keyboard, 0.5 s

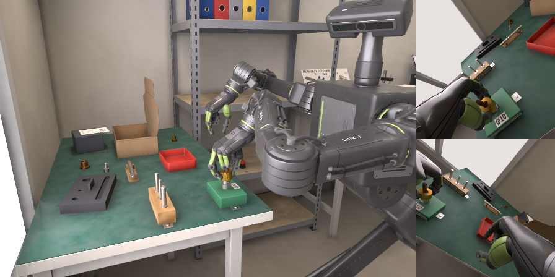R 33 279 1000, 0 100 0, -94 0 -33, 16, tips 15 25 124, 15 68 125, 6 44 75, -10 40 67, -21 39 59. L 51 340 768, 0 100 -1, 97 0 24, 25, tips 15 -27 124, 24 -68 125, 7 -67 125, -10 -42 56, -22 -42 51. Base. Camera 417, 0 29 96, 100 0 0

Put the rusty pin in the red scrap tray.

R> x1 L> a1 r5 q21 j1 x15 thumb -1 1 1 index 0 -1 0 middle 0 -1 0
